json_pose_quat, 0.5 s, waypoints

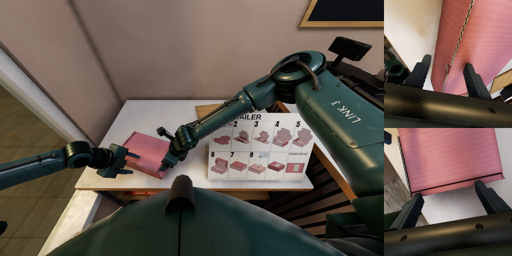R 394 80 84, 18 41 -89, 91 -41 0, 88. L 385 229 75, 29 -37 -88, 83 -37 43, 56. Base. Head -4 47. Camera 106 -6 578, 68 -4 -73, -6 -100 0
{"right": {"position": [0.394, 0.080, 0.084], "rotation": [0.127, -0.817, -0.528, -0.194], "gripper": 0.088}, "left": {"position": [0.385, 0.229, 0.075], "rotation": [0.241, 0.826, 0.509, 0.029], "gripper": 0.056}, "base": [0.000, 0.000, 0.000], "head": [-0.063, 0.817]}

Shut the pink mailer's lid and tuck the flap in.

{"right": {"position": [0.392, 0.077, 0.098], "rotation": [0.121, -0.820, -0.529, -0.182]}, "left": {"position": [0.385, 0.235, 0.102], "rotation": [0.237, 0.825, 0.512, 0.029]}}
